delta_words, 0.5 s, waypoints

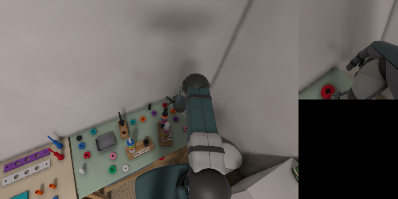R 168 904 712, -44 81 39, 67 0 74, 35, tips 15 12 125, 15 81 125, 7 44 74. Base. Camera 1055, 0 78 63, 100 0 0

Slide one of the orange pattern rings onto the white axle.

R right 42 down 129 near 5 tipaway 1 cw 5 tipleft 2 open 1t500499500i500500500m500500500 B500500500
